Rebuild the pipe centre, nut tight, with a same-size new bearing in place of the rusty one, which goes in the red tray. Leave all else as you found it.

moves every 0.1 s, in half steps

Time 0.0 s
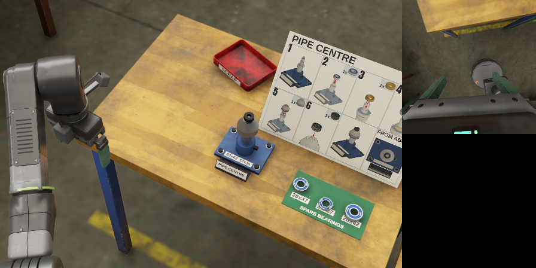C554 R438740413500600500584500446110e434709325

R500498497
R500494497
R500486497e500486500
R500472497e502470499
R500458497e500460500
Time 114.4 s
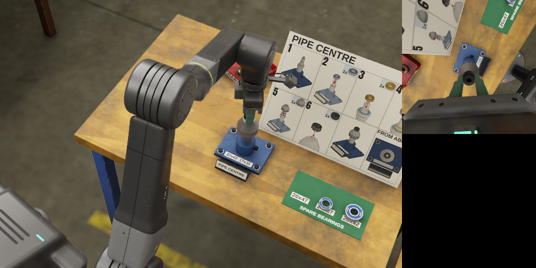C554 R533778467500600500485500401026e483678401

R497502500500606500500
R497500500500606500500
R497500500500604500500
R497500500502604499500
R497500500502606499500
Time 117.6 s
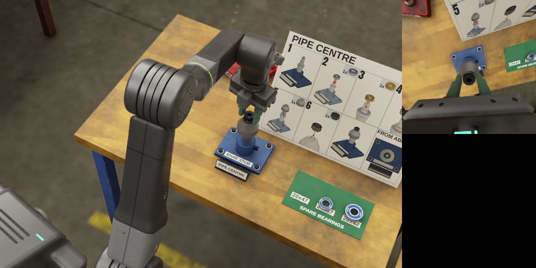C554 R533778467500600500583500444035e483678401

R499498498500392500500
R499498498500392500500
R499498498502390499500
R499498498502390499500
R499498498500392500500
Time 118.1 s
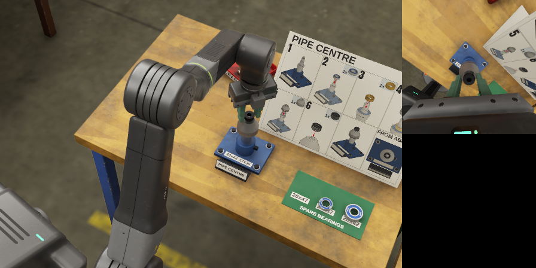C554 R533778467500600500591500542035e483678401

R499500498500392500500
R500500497500392500500
R500498497500392500500
R499498498502390499500
R499498498502414499500
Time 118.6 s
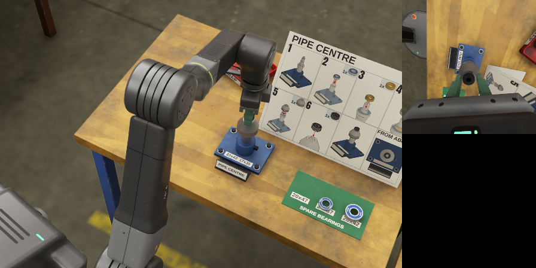C554 R533778467500600500513500599035e483678401

R497498497500460500500
R499498498500490500500
hold
R499498498500502500465
hold
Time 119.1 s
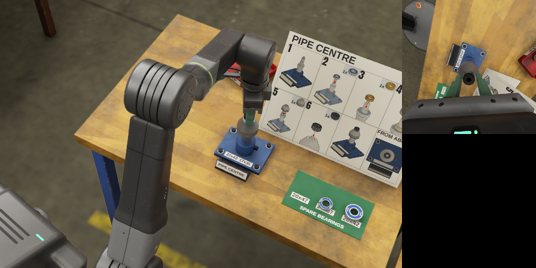C554 R533778467500600500503500600035e483678401

hold
hold
hold
hold
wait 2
R499498498500544500500
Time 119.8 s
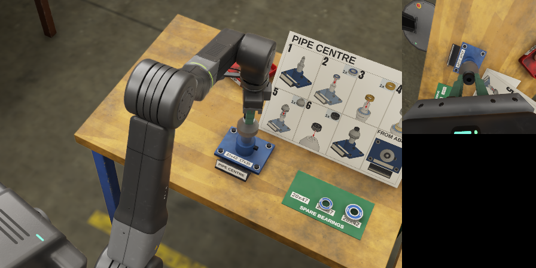C554 R533778467500600500504500600026e483678401

R499498498500590500500
R499498498500608500500
R499498498500608500500
R499498498500608500500
R499498498500608500500
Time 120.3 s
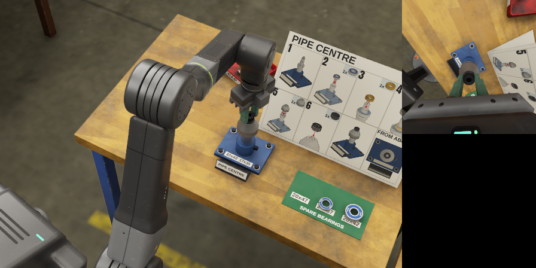C554 R533778467500600500583500556026e483678401

R499498498500610500500
R499498498500610500500
R499498498500608500500
R499498498500608500500
R499498498500610500500
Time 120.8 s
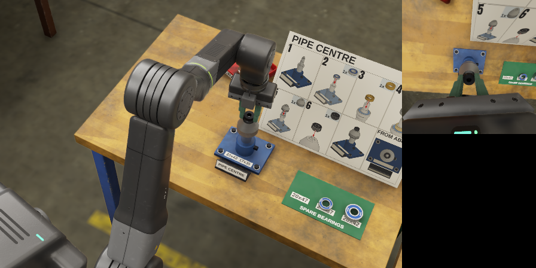C554 R533778467500600500591500458026e483678401

R499498498500610500500
R499498498500608500500
R499498498500608500500
R499498498500608500500
R499498498500608500500
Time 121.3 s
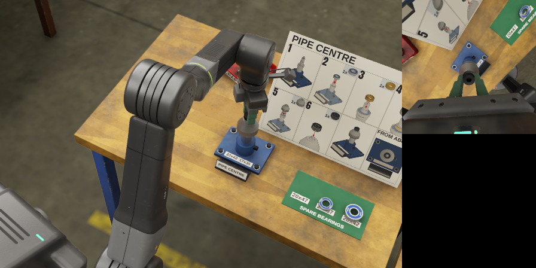C554 R533778467500600500511500401026e483678401

R499498498500610500500
R499498498500610500500
R499498498500608500500
R499498498500608500500
R499498498500608500500
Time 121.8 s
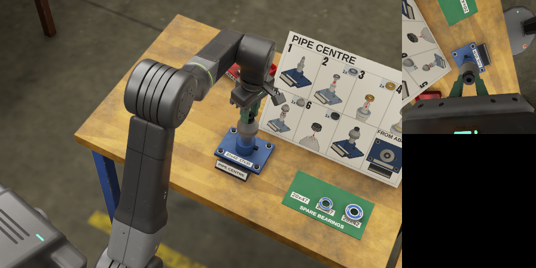C554 R533778467500600500421500439026e483678401

R499498498500610500500
R499498498500610500500
R499498498502602499510
R499498498502562499509
R499498498500522500500
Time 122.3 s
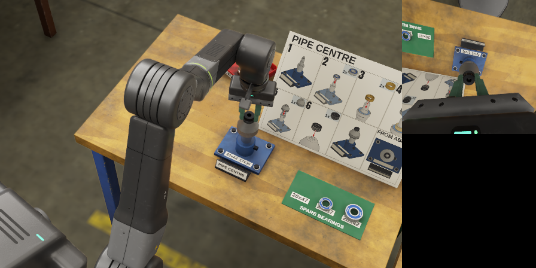C554 R533778467500600500403500523026e483678401

hold
R499500498500492500500
R499500498500454500500
R499498498500414500500
R499498498500394500500
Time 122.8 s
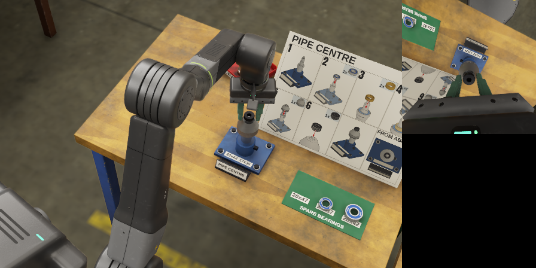C554 R533779467500600499400500501035e483678401

R499498498500390500500
R500498497501392502500
R500498497501392502500
R499498498500392500500
R497498497502390499500
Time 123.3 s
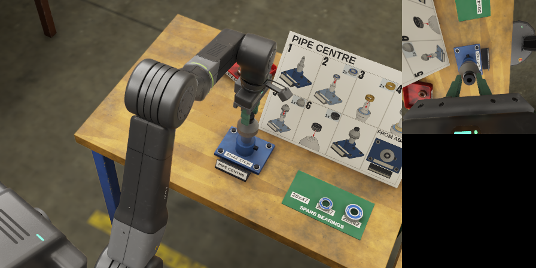C554 R533778467500600500456500410035e483678401

R497500497500390500500
R499498498500392500500
R500498500500392500500
R499498498500392500500
R499498498500392500500
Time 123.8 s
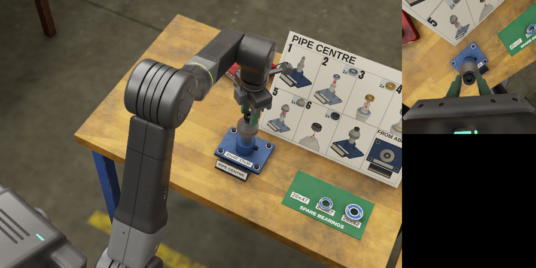C554 R533778467500600500554500416035e483678401

R499500498500390500500
R500500497500390500500
R499498496500392500500
R497498497502392499500
R499498498502392499500
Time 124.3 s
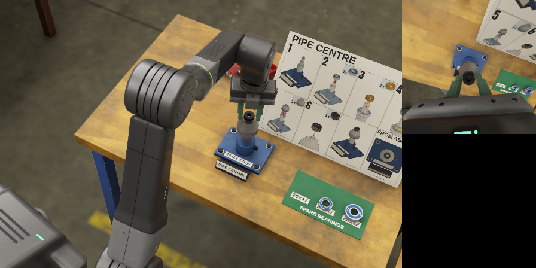C554 R533779467500600500600500502035e483678401

R499498498500392500500
R499498498500390500500
R499498498500390500500
R499498498500392500500
R499500498500392500500
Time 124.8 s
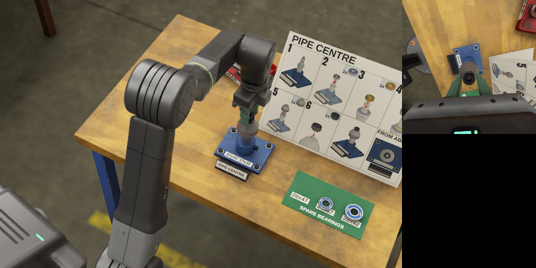C554 R533778467500600500550500587035e483678401

R499500498502398499500
R499498498502436499500
hold
hold
R500498497500500500465
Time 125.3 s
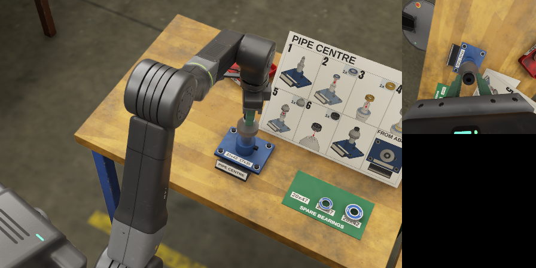C554 R533778467500600500503500600035e483678401

hold
hold
hold
hold
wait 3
R499500498500546500500
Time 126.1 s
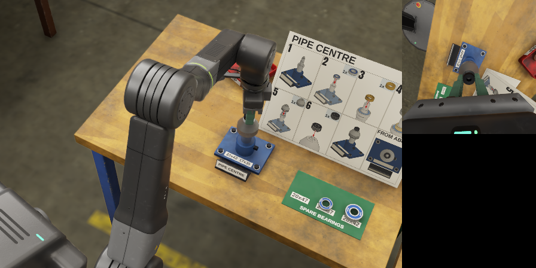C554 R533778467500600500503500600026e483678401

R499500498500592500500
R499500498500608500500
R499500498500608500500
R499500498500608500500
R499500498500608500500
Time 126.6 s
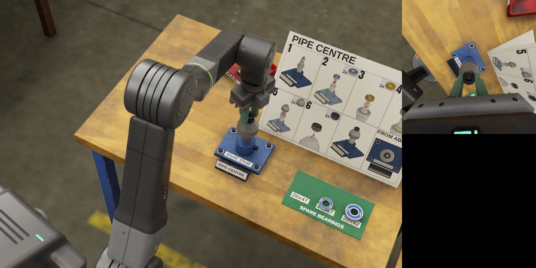C554 R533778467500600500583500556026e483678401

R499500498500608500500
R499500498500608500500
R499500498500610500500
R499500498500610500500
R500500500500608500500
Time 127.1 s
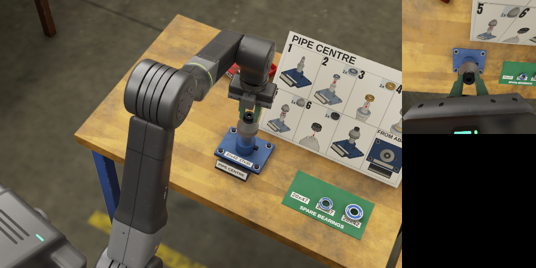C554 R533778467500600500591500458026e483678401

R500500500500608500500
R500500500500610500500
R500500500500610500500
R500500500500608500500
R499500498500608500500
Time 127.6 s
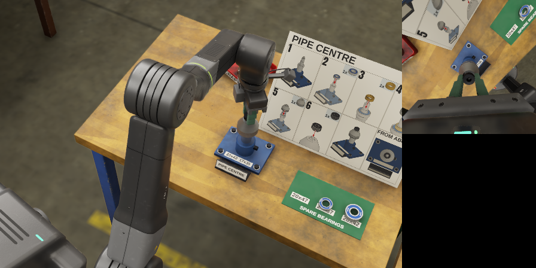C554 R533779467500600500511500401026e483678401

R499500498500608500500
R499500498500610500500
R499500498502610499500
R500500497502608499500
R500500497500608500500
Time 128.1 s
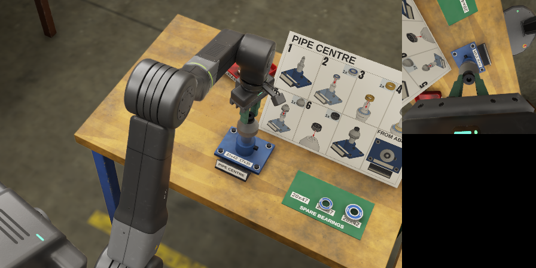C554 R533779467500600500421500439026e483678401

R499500498500610500500
R499500498502610499500
R499500498500600500510
R499500498500562500509
R499500498502522499500
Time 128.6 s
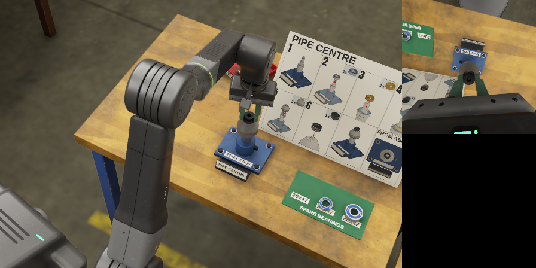C554 R533779467500600500403500523033e483678401

hold
R500498497500492500500
R500498497500454500500
R499498498500414500500
R497498497500396500500
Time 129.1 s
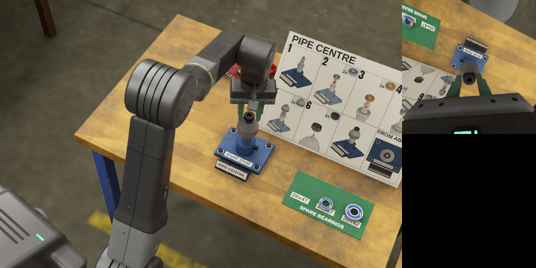C554 R533779467500600500400500491035e483678401

R499498498500392500500
R499498498500390500500
R499498498500390500500
R499498498500392500500
R499498498500392500500
